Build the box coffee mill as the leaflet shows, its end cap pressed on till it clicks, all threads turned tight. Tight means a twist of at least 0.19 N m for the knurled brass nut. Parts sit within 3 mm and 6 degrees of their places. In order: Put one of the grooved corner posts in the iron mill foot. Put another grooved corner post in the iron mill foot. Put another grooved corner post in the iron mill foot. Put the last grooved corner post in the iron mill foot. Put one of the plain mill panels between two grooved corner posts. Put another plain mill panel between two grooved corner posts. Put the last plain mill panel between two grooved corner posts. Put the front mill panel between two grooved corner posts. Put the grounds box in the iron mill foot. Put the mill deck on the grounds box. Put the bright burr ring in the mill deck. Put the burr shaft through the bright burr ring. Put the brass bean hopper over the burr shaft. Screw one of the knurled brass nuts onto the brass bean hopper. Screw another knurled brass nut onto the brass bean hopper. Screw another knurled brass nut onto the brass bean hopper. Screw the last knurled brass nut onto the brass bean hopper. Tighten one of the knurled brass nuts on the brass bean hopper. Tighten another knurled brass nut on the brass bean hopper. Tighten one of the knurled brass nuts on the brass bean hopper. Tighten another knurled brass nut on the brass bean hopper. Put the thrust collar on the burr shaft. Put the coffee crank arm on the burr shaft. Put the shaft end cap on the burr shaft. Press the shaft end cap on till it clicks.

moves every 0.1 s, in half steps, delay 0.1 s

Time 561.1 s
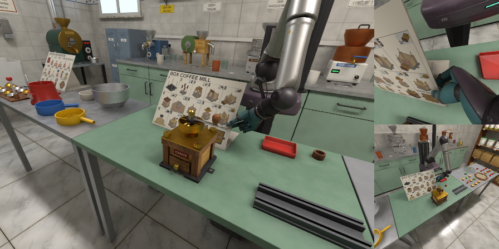C527 R550580415418555516548550572000t515540625i523554625m506553626r490540563l479539557e592460419

hold
Rr500500497
Rr500500497l500500498
hold
Rr500501497l500500498
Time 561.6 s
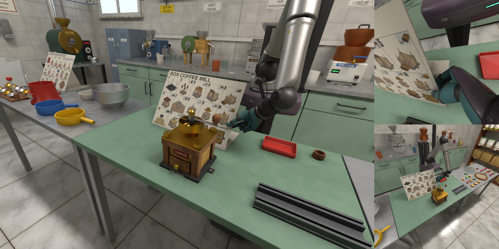C527 R550580415418555516548550572000t515540625i523553625m506553626r490540559l479540554e592460419

R502500501
R506500496
R509500490r499501499l500501499
R512498487
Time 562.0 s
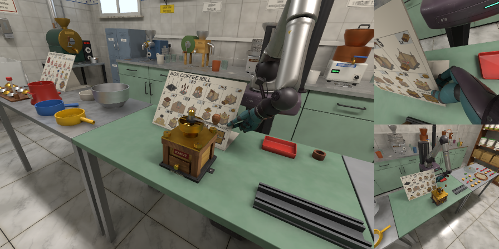C527 R550580414418555516548550572000t515540625i523554625m506553626r490541557l479540552e593460418

R512498487
R512500489r500501499l500501499
R511500491
R512500489498500499500
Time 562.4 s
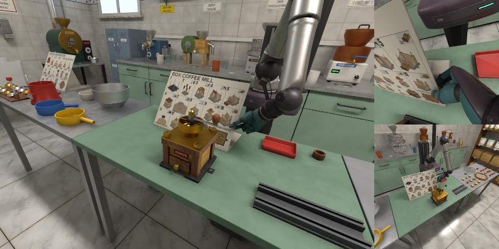C527 R553580412418555516548550572000t515540625i523554625m506553626r490542556l478542551e593461417

R509498490
hold
hold
hold
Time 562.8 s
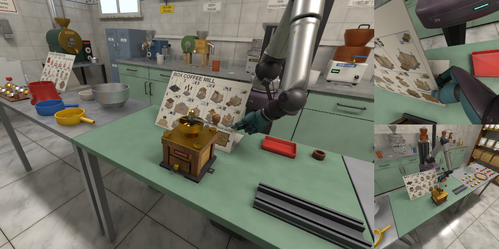C527 R554580410418556516548550572000t515539625i523554625m506554626r490543556l478542551e594461417

Rt501514495i499495498m499492496r500501500
Rt500505499i500498500m500497499r500501500
Rt500499500i500501500m500501500r500499500
Rt500497500i500503500m500503500r500499500
Rt500495500i500505500m500505500
Rt500487499i500514500m500514499r500499504l500498504
Rt500489499i500510500m500511499l500499503
Rr500499507l501498506
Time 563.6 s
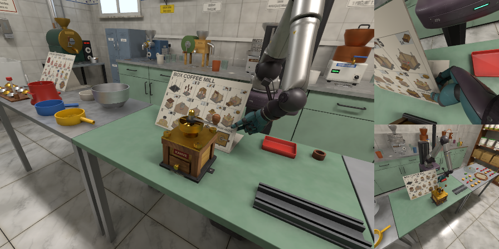C527 R554580410418556516548550572021t515529624i523565625m506565625r490541559l478540553e594461417

Rt500498500m500501500
Rr500499504l500500503
Rr500500502l500500502
Rr500500502l500500502
Rr500500502
